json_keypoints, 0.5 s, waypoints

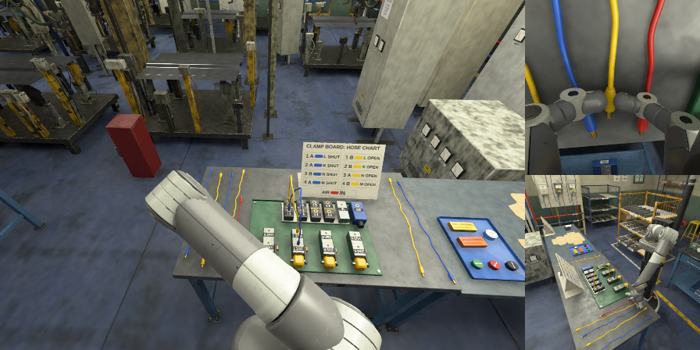R 527 200 6, -8 -6 -100, -33 -94 8, 5, tips 0 -18 157, 30 121 160, 0 11 160, -30 119 162. Base. Head -13 45. Camera 19 139 994, 69 -16 -71, -22 -97 0
{"arm": {"points": [535.8, 206.8, 125.9, 530.8, 211.9, 5.4, 522.3, 188.0, 7.4], "thumb": [0.0, -17.9, 157.3], "index": [30.3, 121.0, 160.1], "middle": [0.0, 10.8, 159.6], "ring": [-30.3, 119.1, 161.9]}, "base": [0.0, 0.0, 0.000], "head": [-0.225, 0.789]}

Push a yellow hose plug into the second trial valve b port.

{"arm": {"points": [535.7, 207.1, 125.1, 529.6, 209.5, 4.8, 522.9, 190.7, 6.4], "thumb": [0.0, 1.6, 145.7], "index": [30.3, 110.9, 167.6], "middle": [0.0, -17.2, 140.0], "ring": [-30.3, 108.1, 169.1]}, "base": [-0.1, 0.0, 0.000]}
